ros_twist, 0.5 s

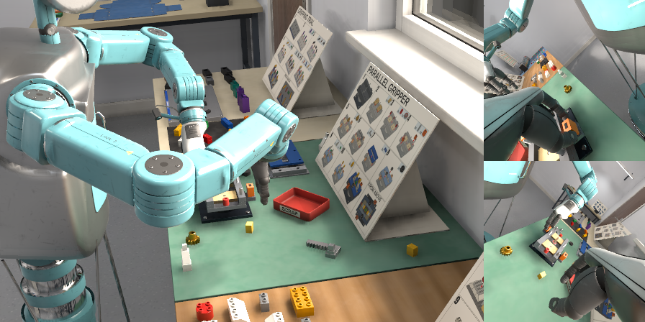R 488 -160 134, 0 0 -100, 1 100 0, 18, tips 15 24 124, 15 70 126, 6 43 74. L 362 70 67, 1 -4 -100, -3 100 -4, 6, tips 16 -33 124, 20 -63 125, 7 -45 63. Base. Camera 313 -1353 773, 10 90 -42, 99 -14 -6

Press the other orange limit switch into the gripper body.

right_twist: {linear: {x: 0.000, y: 0.000, z: 0.000}, angular: {x: 0.00, y: 0.00, z: 0.00}}
right_gripper: {position: 0.018}
right_thumb: {thumb_x: 0.000, thumb_y: 0.000, thumb_z: 0.000}
right_index: {index_x: 0.000, index_y: 0.000, index_z: 0.000}
right_middle: {middle_x: 0.000, middle_y: 0.000, middle_z: 0.000}
left_twist: {linear: {x: 0.001, y: -0.001, z: -0.012}, angular: {x: 0.01, y: -0.01, z: 0.01}}
left_gripper: {position: 0.000}
left_thumb: {thumb_x: 0.000, thumb_y: 0.000, thumb_z: 0.000}
left_index: {index_x: 0.000, index_y: 0.000, index_z: 0.000}
left_middle: {middle_x: 0.000, middle_y: 0.000, middle_z: 0.000}
cmd_vel: {linear: {x: 0.000, y: 0.000}, angular: {z: 0.000}}
